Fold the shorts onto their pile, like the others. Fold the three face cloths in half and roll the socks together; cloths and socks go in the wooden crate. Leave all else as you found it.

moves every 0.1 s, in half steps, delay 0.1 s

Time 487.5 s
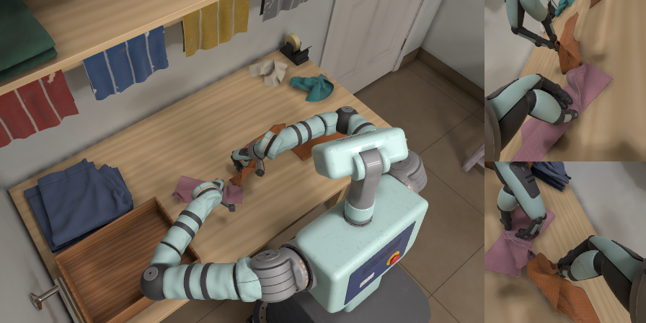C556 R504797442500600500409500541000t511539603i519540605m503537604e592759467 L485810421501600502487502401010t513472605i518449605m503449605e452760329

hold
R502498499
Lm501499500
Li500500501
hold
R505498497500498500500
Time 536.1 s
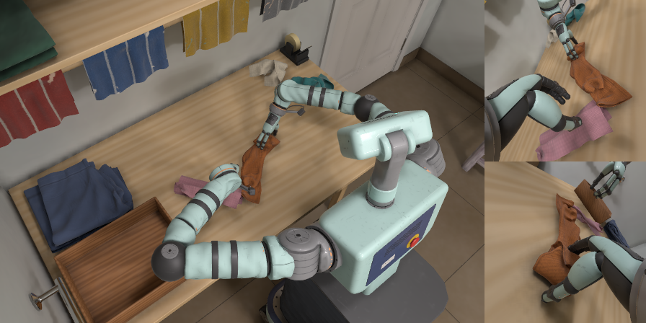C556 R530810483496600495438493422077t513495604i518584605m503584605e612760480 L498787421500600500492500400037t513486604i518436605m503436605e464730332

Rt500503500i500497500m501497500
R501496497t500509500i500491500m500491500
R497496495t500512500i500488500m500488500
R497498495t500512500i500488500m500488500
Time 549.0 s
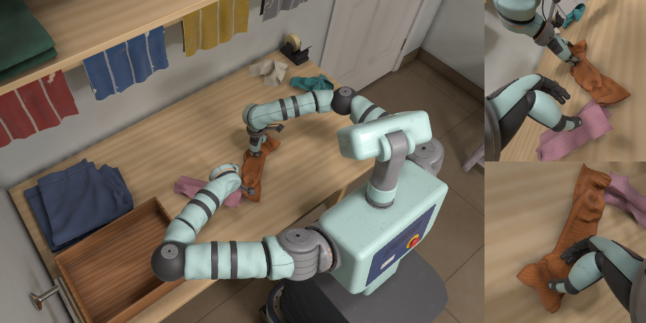C556 R524803471536578551455563436044t513511604i518568605m504568605e587742472 L498787421500600500492500400037t513486604i518436605m503436605e464730332

R501498493473498518500
R499498494472498519500t500501500
R498498492473498518500
R499502489475498517500
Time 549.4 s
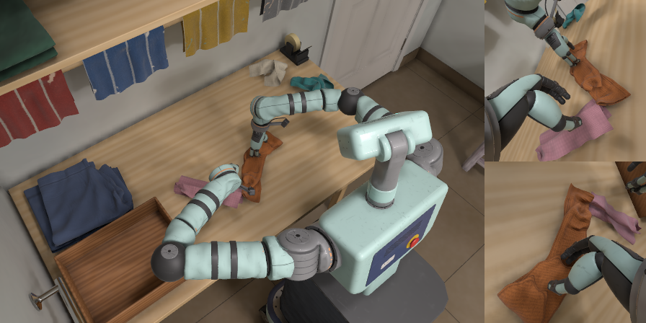C556 R523804469523591534449541424044t513511604i518568606m504568605e595746476 L498787421500600500492500400037t513486604i518436605m503436605e464730332

R499502489476498515500
R497502490478498514500
R498502492481498512500
R499502494485498510500
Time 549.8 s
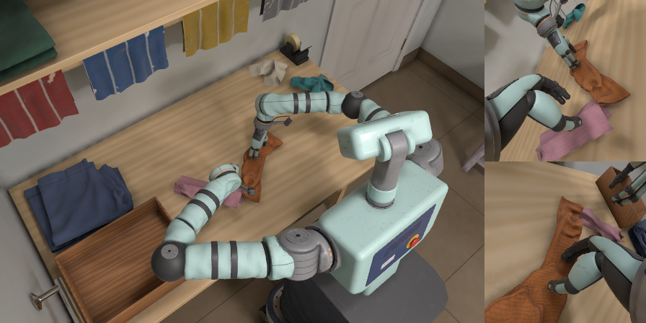C556 R521805466511598517446521418044t513511604i518568606m504568605e599752477 L498787421500600500492500400037t513486604i518436605m503436605e464730332

R500500496490498507500
hold
hold
hold
R509486509496502502500t500497500i500503500m500503500
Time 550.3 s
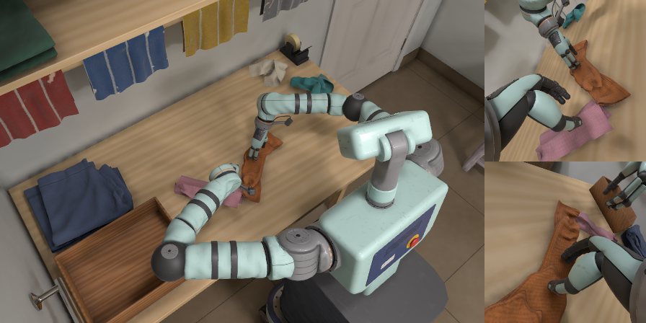C556 R521805466507599512447514417044t513511604i518568606m504568605e600755477 L498787421500600500492500400037t513486604i518436605m503436605e464730332

R515476517493504504500
R521472523492506506500m500502500
R526474527490506507500
R528478533486504507500
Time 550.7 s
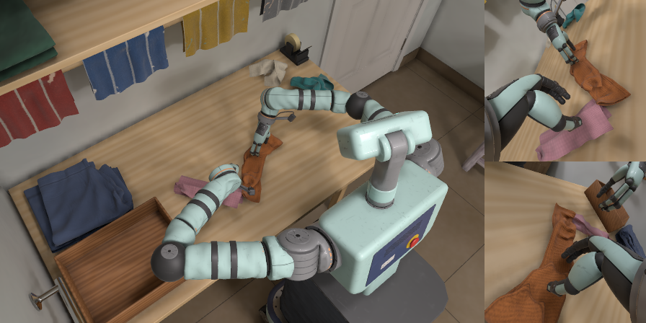C556 R523802469504600508444509418049t512509604i518570606m504571605e605754479 L498787421500600500492500400037t513486604i518436605m503436605e464730332

R529486539484504508500
R533496546485506510500
R538504550484504513500
R537510549482504514500
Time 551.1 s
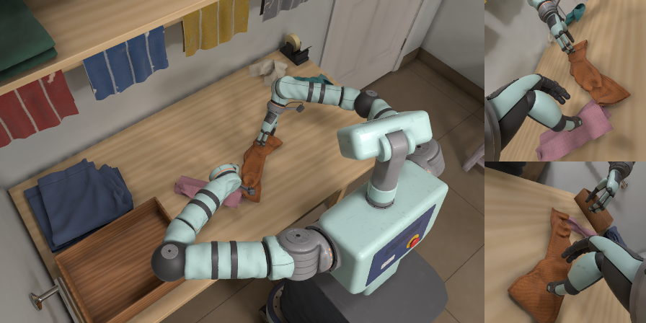C556 R529799477498600496441496420050t512508604i518571606m504571605e612756481 L498787421500600500492500400037t513486604i518436605m503436605e464730332

R529514539484504513500
R517518525485502510500
R507524510485500510500
R503528501487500509500
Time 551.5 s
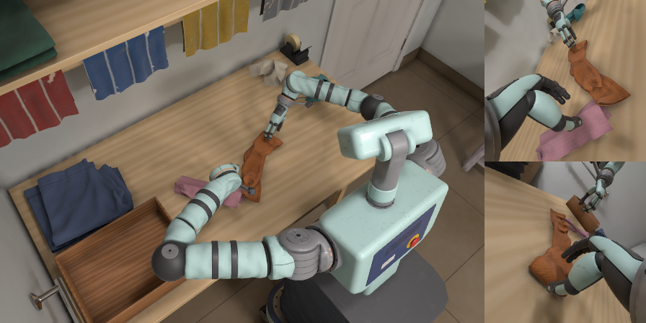C556 R535803486488598484440479423050t512508604i518571606m504571605e617761481 L498787421500600500492500400037t513486604i518436605m503436605e464730332

R504528498490500507500
R504516498496500505500
hold
hold
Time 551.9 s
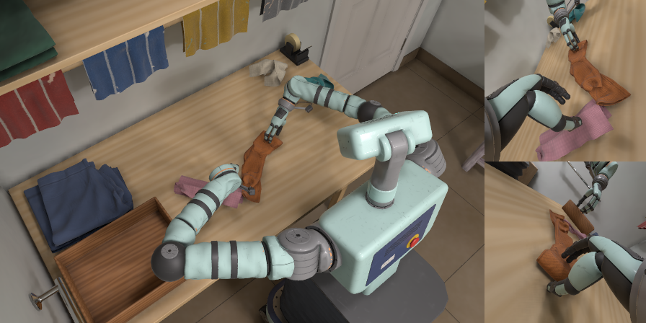C556 R535808486482595476442470425050t512508604i518571606m504571605e616765479 L498787421500600500492500400037t513486604i518436605m503436605e464730332

hold
R499500498502502499500t500505500i500495500m500495500
R498502496505502497500
R497502495505500497500t500505500m500495500
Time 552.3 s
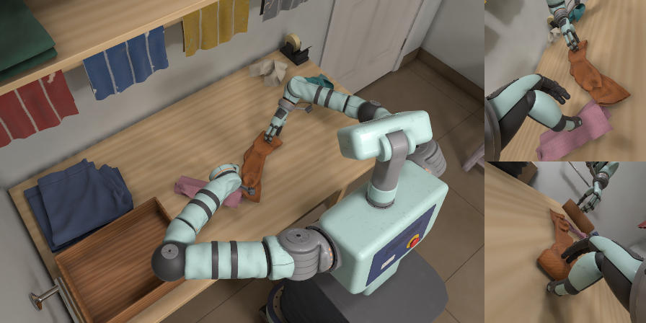C556 R535809486483596477441472425046t513510604i518568606m504568605e616765479 L498787421500600500492500400037t513486604i518436605m503436605e464730332

R499502494505500497500t500505500i500495500m500495500
R499502494505500497500t500504500i500495500m500495500
R498502492505500497500t500504500i500494500m500495500
R495502491504500495500t500504500i500494500m500495500
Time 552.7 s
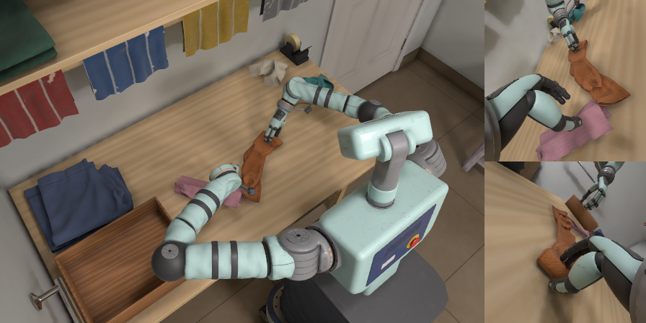C556 R534809485485597482440477423036t513514604i518562606m504562605e616765479 L498787421500600500492500400037t513486604i518436605m503436605e464730332

R495502491504500495500t500504500i500494500m500495500
R498502492505500497500t500504500i500494500m500495500
R499502494t500504500i500494500m500495500
R499500494502500499500t500505500i500493500m500495500
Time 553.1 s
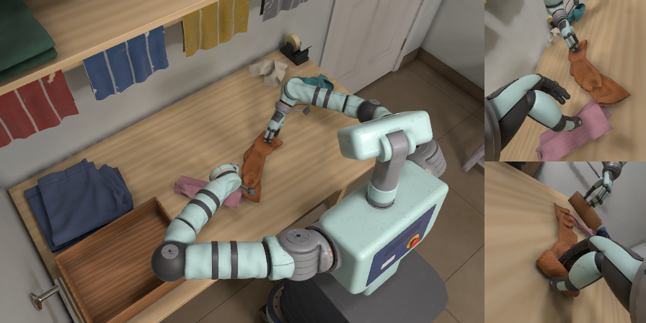C556 R533810484488598486440481423026t512517604i518556606m504557605e616764479 L498787421500600500492500400037t513486604i518436605m503436605e464730332

R498500492504500495500t500505500i500493499m500495500
R497500495506500495500t500505500i500493499m500495500
R500498496508500494500t500505500i500493499m500495500
Rt500505500m500495500
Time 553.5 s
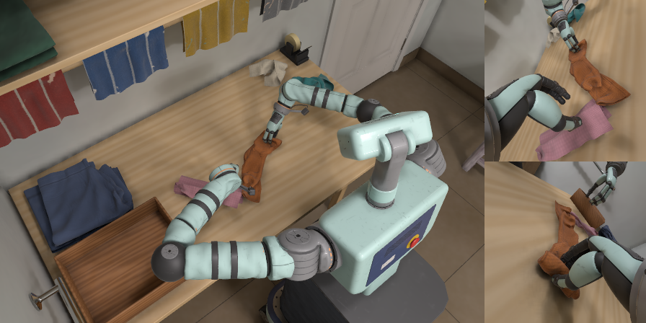C556 R532810483491599489439486422015t513522605i518549606m504551605e615764479 L498787421500600500492500400037t513486604i518436605m503436605e464730332

R502500499t500505500i500494500m500495500
Rt500506500i500494500m500495500
Rt500506500i499493499m500495500
Rt500507500i499493498m500495500
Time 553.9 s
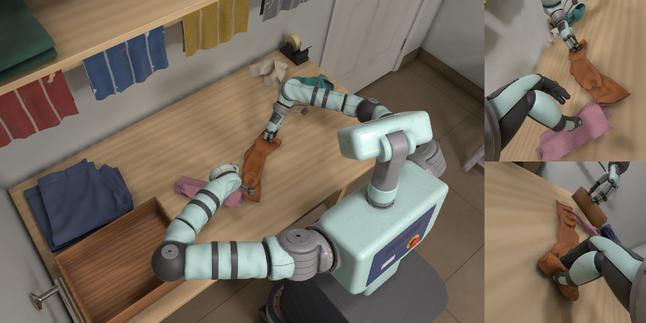C556 R532809483492599490439488422007t512526605i518545606m504546606e615763479 L498787421500600500492500400037t513486604i518436605m503436605e464730332

Rt500509499m500494500
Rt501512496i499492497m500497498
Rt503526490i498483492m500492495
Rt505537482i496476487m501488493
Rt506539479i496474485m501487493
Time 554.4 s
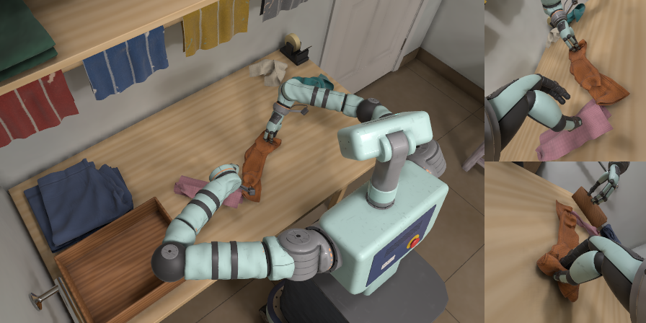C556 R532809483492599490439488422003t512528605i518543606m503544605e615763479 L498787421500600500492500400037t513486604i518436605m503436605e464730332

Rm502488494
R504500498502500499500
R503498496506500495500
R500494496511500492500
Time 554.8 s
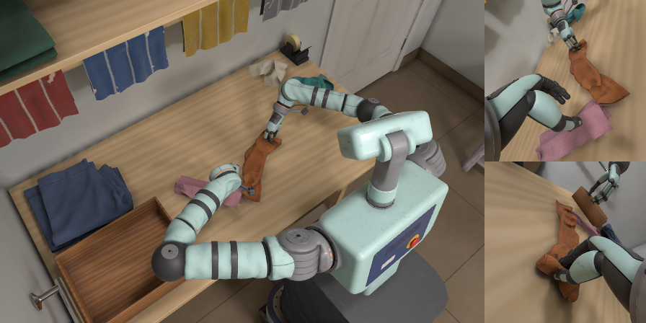C556 R532809483492599491439488422001t512528605i519542606m503542605e615763479 L498787421500600500492500400037t513486604i518436605m503436605e464730332

R499488494516500487500e488474506
R498486492519500485500
R497482490523498484500
R496480488524498481500
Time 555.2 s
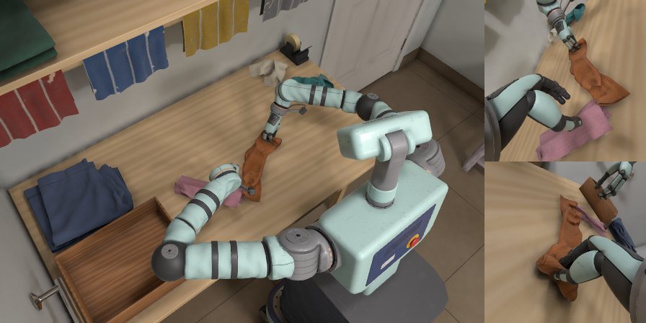C556 R532808482502600502438503421001t512528605i519542605m503543605e613758481 L498787421500600500492500400037t513486604i518436605m503436605e464730332

R495482487524498481500
R493482486526496480500
R489482483528496481500
R487482480530494480500
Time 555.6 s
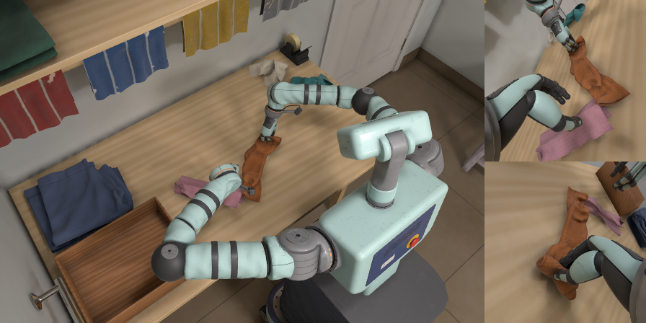C556 R531804481516596521443527423001t512528605i518541605m503542605e607751481 L498787421500600500492500400037t513486604i518436605m503436605e464730332

R486486478530492480500
R485490476528492481500
R487496475528490481500
R487500475529490482500
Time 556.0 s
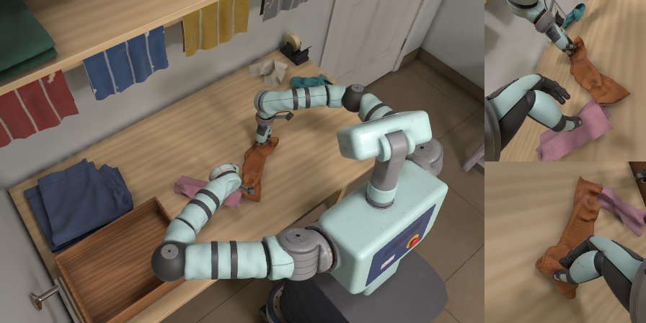C556 R528802477529585543453552429001t512528605i518541605m503542605e596744477 L498787421500600500492500400037t513486604i518436605m503436605e464730332

R486502473527490486500
R486504473525488487500
R489506474520488490500
R492510475512488494500
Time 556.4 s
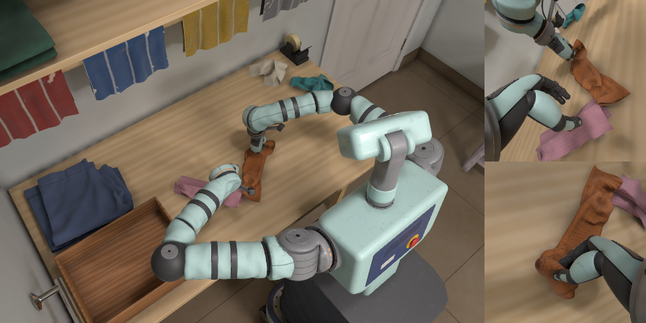C556 R524802472534570563466571439001t512528605i518541605m503542605e586742471 L498787421500600500492500400037t513486604i518436605m503436605e464730332

R492514475507488496500
R492516477505488497500
R499510485
R502502495
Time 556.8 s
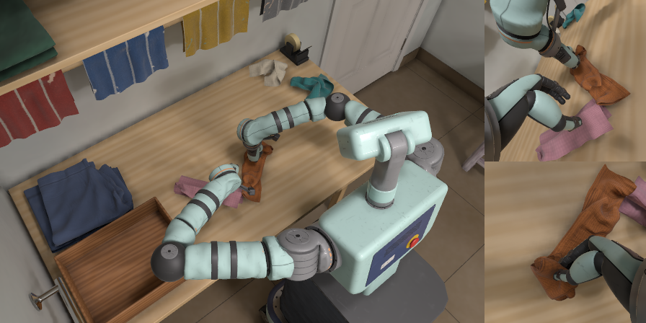C556 R522806467531564571475577441001t511528605i518541605m503542605e581743466 L498787421500600500492500400037t513486604i518436605m503436605e464730332

hold
hold
hold
R504496498500498500500
R504496500496498502500
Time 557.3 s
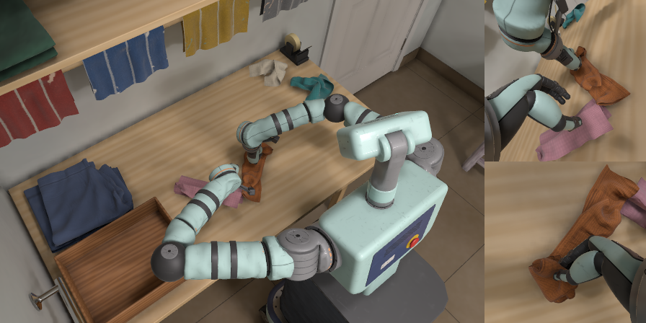C556 R522806466530564571475577441001t511528605i518541605m503542605e581744466 L498787421500600500492500400037t513486604i518436605m503436605e464730332

R503496501489500506500
R503498501483500507500
R503498501478500509500
R504496503474500511500
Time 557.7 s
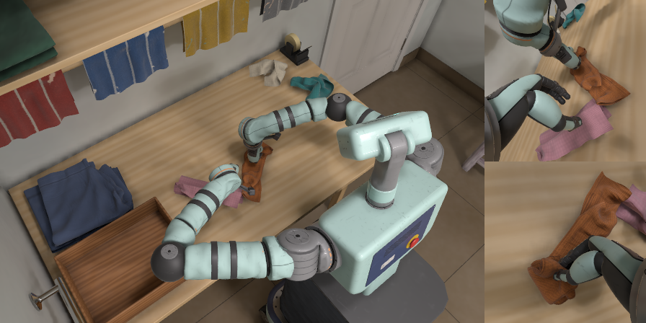C556 R521807466527571565473570434001t511528605i518541605m503542605e583745468 L498787421500600500492500400037t513486604i518436605m503436605e464730332

R505496502472500512500
R504496500472500512500
R504498503472500512500m501488493
R504498503474500511500
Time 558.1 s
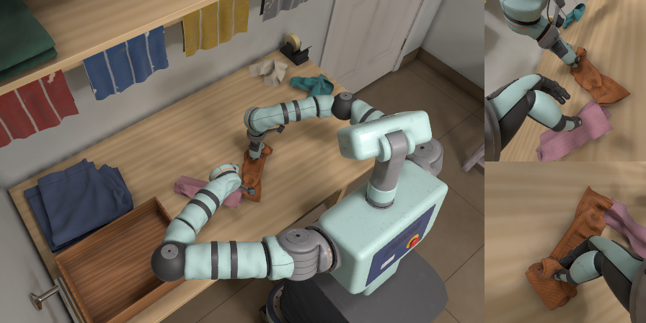C556 R521807466520585548467552421001t511528605i518541605m503542605e589748472 L498787421500600500492500400037t513486604i518436605m503436605e464730332

R503498501478500509500
R504498500484500508500
hold
R503498501498500501500
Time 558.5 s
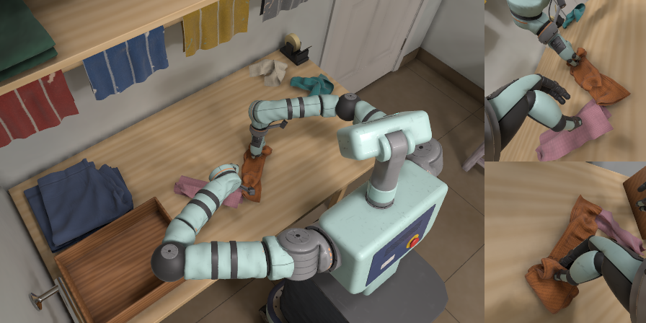C556 R522807466514593535464538415001t511528605i518541605m503542605e593751474 L498787421500600500492500400037t513486604i518436605m503436605e464730332

R502498499
hold
hold
hold
Rt507539479
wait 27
R502496504490500503500t507536482i496478488m501490494
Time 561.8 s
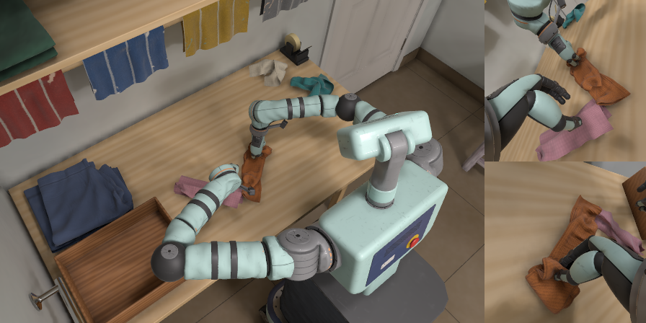C556 R521807466514593535464537414001t510528605i518541605m503543605e594752474 L498787421500600500492500400037t513486604i518436605m503436605e464730332

R501496506482500505500t504519492i499495497m500502498
R503498505481500507500t503494499i500517501m500518500
R503498501481500507500t503479500i500529501m500526501
R501498497483500507500t503475500i499526500m501523500
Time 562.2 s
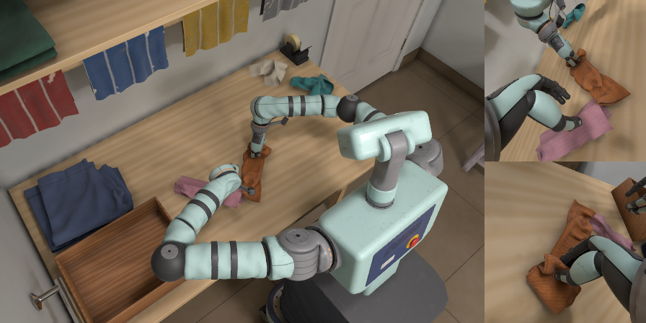C556 R521807467510597523463525411010t512528604i519549606m503553605e595753474 L498787421500600500492500400037t513486604i518436605m503436605e464730332

R501498497484500508500t501477498i499517498
R503500496484500508500t500491499i499506499
R503498496483500507500t499499500m500501500
R504498498483500507500t499503500
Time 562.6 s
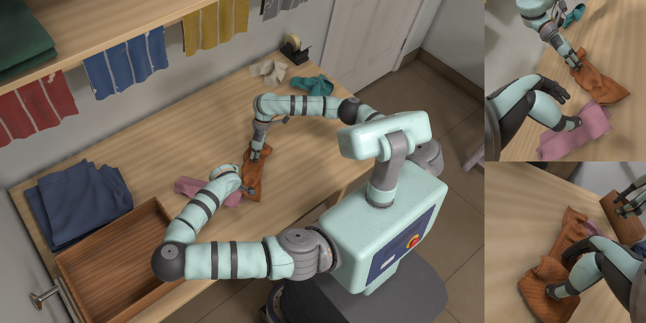C556 R521808466504599511462511408054t513504604i518571605m503571605e597757474 L498787421500600500492500400037t513486604i518436605m503436605e464730332

R501498497483500507500t500503500i500499500
R503498496485500506500t500503500
R503498496488500506500
R503496496491500505500
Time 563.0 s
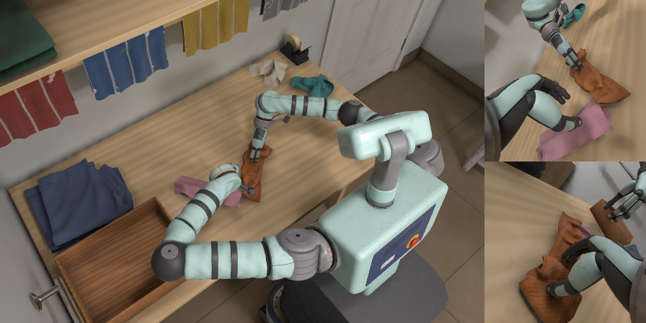C556 R520808465500600498462498408051t512507604i518571605m503571605e598759474 L498787421500600500492500400037t513486604i518436605m503436605e464730332

R502496495490500503500
R500498496491500505500
R501498497493500504500t501502501
R503498496495500503500
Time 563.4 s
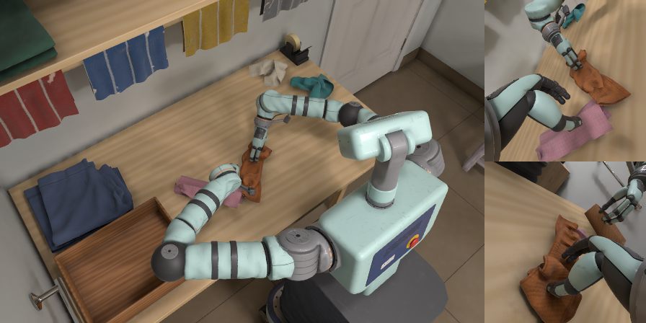C556 R520807464497600492462491408050t512507604i518570605m503571605e598761473 L498787421500600500492500400037t513486604i518436605m503436605e464730332

R503498496495500503500
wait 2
Rt501503500
Rt501503499
R502496499498500501500
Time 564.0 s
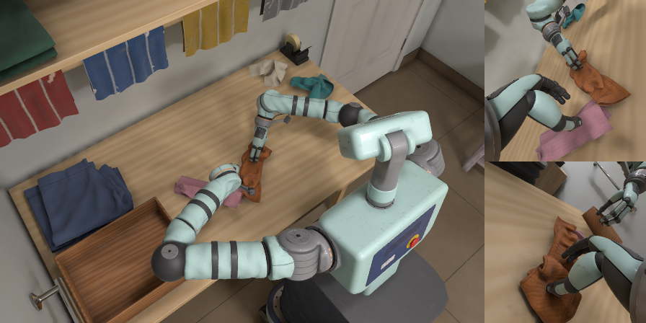C556 R520807464495599489462488408050t513507605i518570605m503571605e598762473 L498787421500600500492500400037t513486604i518436605m503436605e464730332

R503490501495502503500
R504482503492502502500
R505474504490504503500
R505470506489504506500t500499500
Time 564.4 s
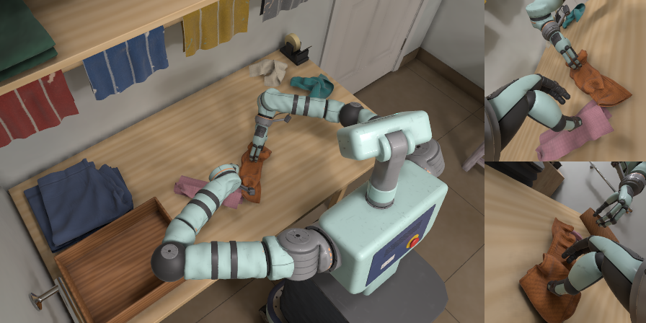C556 R520805464494599486461485409048t513510604i518570605m503571605e599762473 L498787421500600500492500400037t513486604i518436605m503436605e464730332

R505474506489504506500
R504480503491502505500t499498500
R504488500
hold
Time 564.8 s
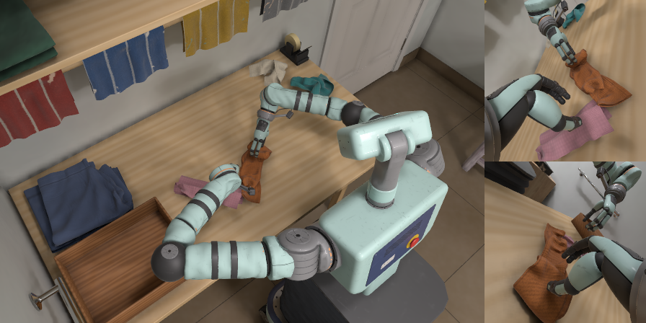C556 R520800465490597478460476412049t513509604i518570605m503571605e600761474 L498787421500600500492500400037t513486604i518436605m503436605e464730332

hold
R509498513502504499500 L488494495500504500500
R515498528505508497500e507486510 L472492490500508500500
R519498535507508496500 L461492486500512500500
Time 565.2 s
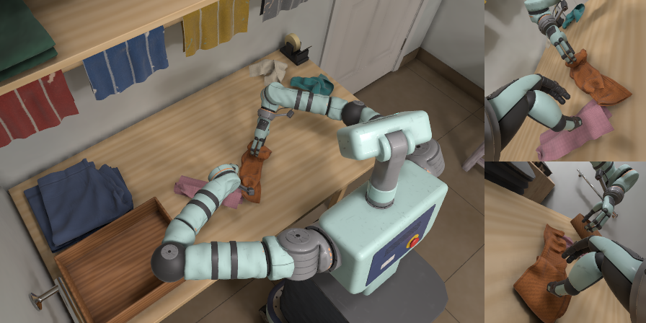C556 R521800466490597479459476412050t513508604i518570605m503571605e601761475 L497787420500600500491500400037t513486604i518436605m503436605e464729331

R519498535509510495500 L455492483500514500500
R516502526507510496500 L451492480500514500500
R511504517502508499500 L451494480501514502500
R507514510490506507500 L453496479501516502500
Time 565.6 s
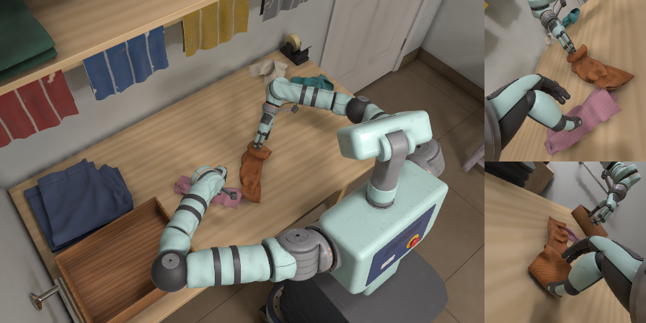C556 R524801474492598485452483414050t513508604i518570605m503571605e605759477 L486786417500600500481500402037t513486604i518436605m503436605e466726324

R505524504480502513500 L456496480500516500500
R505528502476500515500 L464498483500512500500
R505526502480500513500e484536477 L470498486501510502500
R504514500488500506500 L485498492
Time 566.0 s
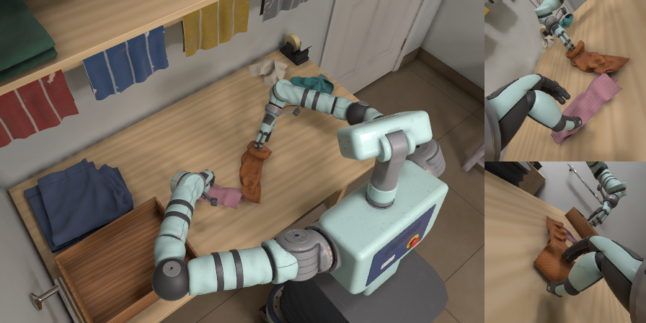C556 R525806475484595473451468419050t513508604i518570605m503571605e605764475 L476786413500600501470501404037t513486604i518436605m503436605e467725320

R504504498496500502500 L498496496498502501500
hold
hold
Rt500499501
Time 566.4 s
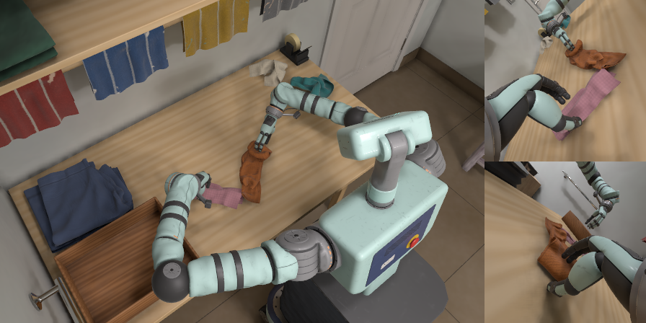C556 R525808475481593468452463420049t512509604i518570605m503571605e604767473 L474786412500600500468500405037t513486604i518436605m503436605e467725319

hold
L503498501
L504498503
Rt500498500
L505496502
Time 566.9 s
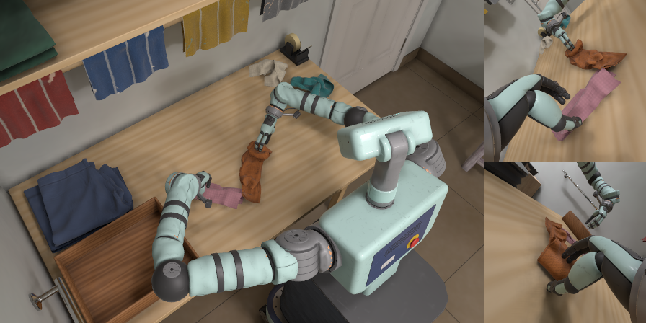C556 R525808475481593468452463420049t513509605i518570605m503571605e604767474 L474786412500600500468500405037t513486604i518436605m503436605e467726320

L504496500
hold
R503500496500500500500t500502500i500496500m500496500
R502502495504500498500t500508500i500491500m500490500
R499504494505500497500t500511500i500488500m500488500
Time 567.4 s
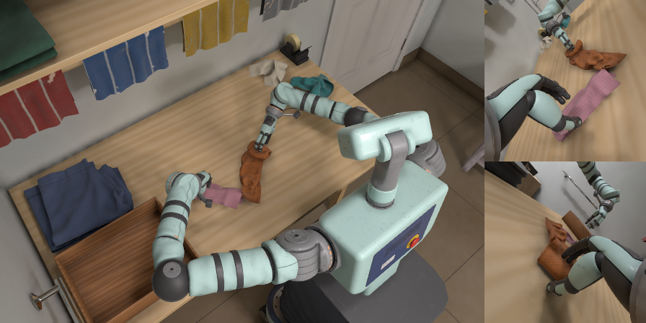C556 R525808475481593468452463420049t513509605i518570605m503570605e604767474 L475786412500600500468500405037t513486604i518436605m503436605e467726320

R498504492505500497500t500511500i500488500m500488500
R500502491505500497500t500511500i500489500m500489500
R501502493504500498500t500504500i500494500m500494500
R502502495504500498500t500505500i500495500m500495500
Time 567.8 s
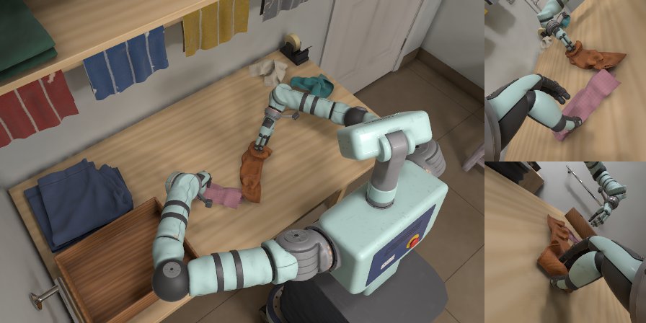C556 R524809474484595472452468419023t513521605i518556606m503556606e604767474 L474786412500600500468500405037t513486604i518436605m503436605e467726320

R502502495505500497500t500503499i500496499m500497499
R500502496t501516495i500488496m501493498
R500502496t503526490i499481493m501490496
R502504495t503522491i499484494
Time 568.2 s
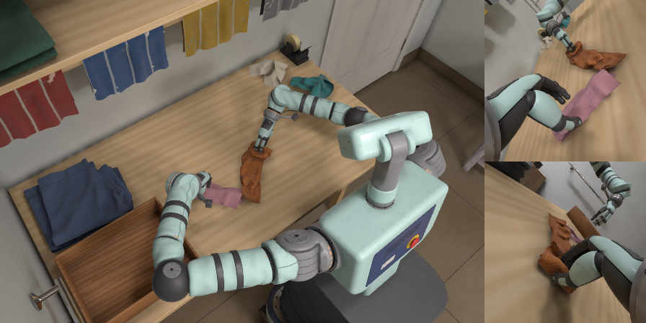C556 R523809473485596475451471418012t513527604i518551605m503552605e604767474 L475786412500600500468500405037t513486604i518436605m503436605e467726320

R502502495t502515494i499488496m500494498
R500502496t502507498i500493498m500497500
R500502496504500498500t501502499i501496499m500498500
R501500493t501501500i501497499m500499500
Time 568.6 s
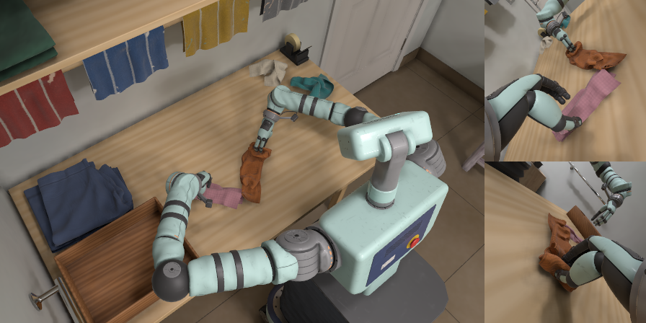C556 R523809472485596475451471418005t512531603i517548605m504549604e604767473 L475786412500600500468500405037t513486604i518436605m503436605e467726320

Rt500497501i500500501m500500501
R501502497502500499500
Rm500501501
Rt500501500
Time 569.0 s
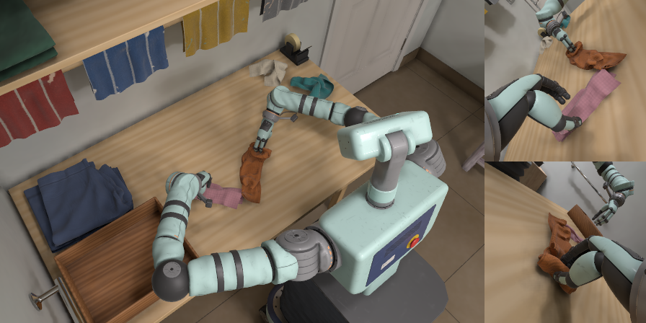C556 R523809471486596476451473417008t512527604i517547605m504548604e604767474 L475786412500600500468500405037t513486604i518436605m503436605e467726320

Rt501506499i500498499m500499500
Rt502517495i500491496m500495499
Rt503527488i499484492m500492497
Rt504532483i498479489m500489495
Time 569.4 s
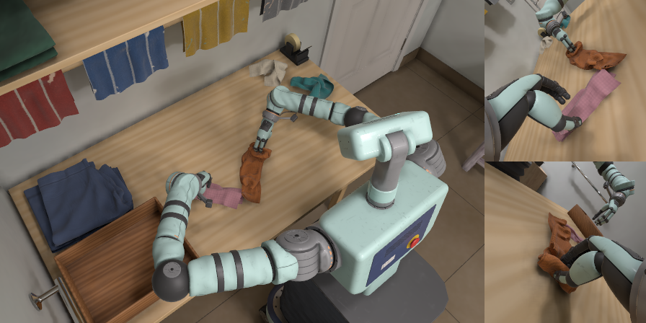C556 R523809471486596477451473417005t513529604i518546605m503547605e604767474 L475786412500600500468500405037t513486604i518436605m503436605e467726320

hold
Rt504531483
Rt505532483m502490495
Ri498478489
Rm502489495
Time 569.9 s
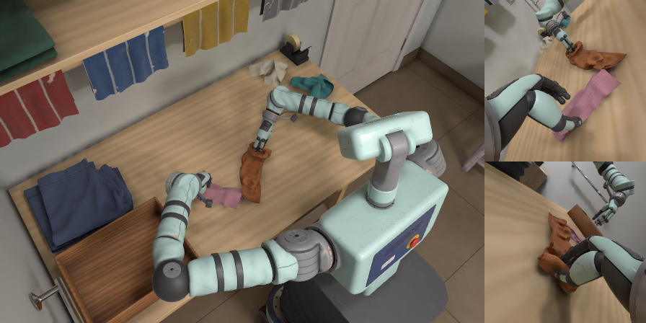C556 R522809471486596477451473417003t513530604i518546605m502546604e604767473 L475786412500600500468500405037t513486604i518436605m503436605e467726320

hold
Rt505533482
R503502501502500499500i499478488m501489495
R502496499509500495500
R501492497515500490500
R502488495517500489500
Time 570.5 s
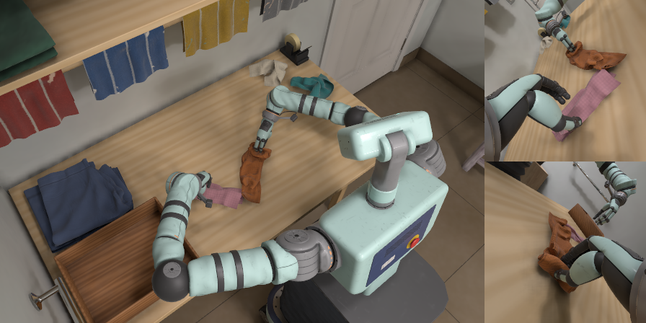C556 R522809471487597479451476417003t512530604i517546605m504546605e604766474 L475786412500600500468500405037t513486604i518436605m503436605e467726320

R502484495519500488500
R500480496523500488500i498478488
R499480494525500487500
R498480492526500484500
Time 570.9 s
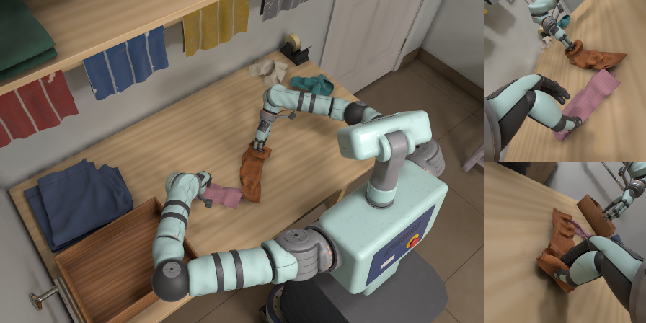C556 R522806471497600494449493414003t513530604i518545605m504546605e603762476 L474786412500600500468500405037t513486604i518436605m503436605e467725320

R497482490527498483500
R498482488528494485500
R497480486528494485500
R494482485530494484500m500489495
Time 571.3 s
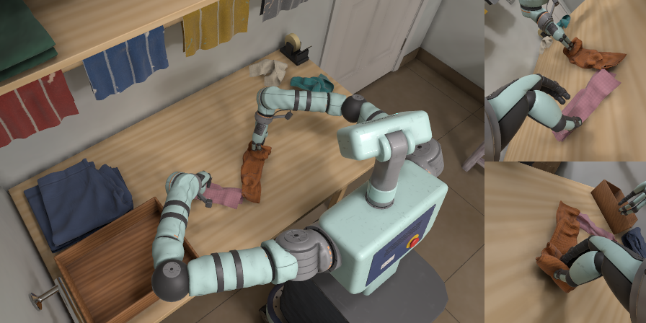C556 R522803470508598515452517414003t513529604i518545605m504545604e599755476 L474786412500600500468500405037t513486604i518436605m503436605e467725320

R493486481530492484500
R493490479530492484500
R493494479531490486500
R493498479529488487500
